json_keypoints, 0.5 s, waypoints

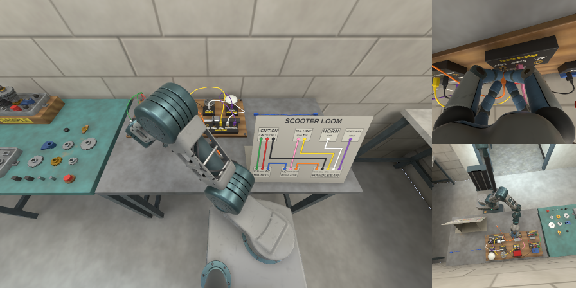R 556 362 915, 70 -15 -69, 65 53 54, 14, tips 0 -15 156, 13 0 156, 0 18 157, -20 0 157. Base. Head 2 56. Camera 11 165 1536, 55 2 -83, 3 -100 0
{"arm": {"points": [471.9, 379.9, 998.6, 545.2, 353.1, 905.9, 567.6, 371.4, 924.7], "thumb": [0.0, -15.4, 156.3], "index": [13.5, 0.0, 155.6], "middle": [0.0, 18.0, 157.2], "ring": [-19.5, 0.0, 157.3]}, "base": [0.0, 0.0, 0.000], "head": [0.032, 0.982]}

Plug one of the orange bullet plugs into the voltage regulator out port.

{"arm": {"points": [463.9, 381.9, 997.1, 541.9, 358.9, 908.3, 554.9, 369.6, 919.2], "thumb": [0.0, -15.8, 156.3], "index": [13.3, 0.0, 155.6], "middle": [0.0, 13.9, 155.3], "ring": [-15.3, 0.0, 155.6]}}
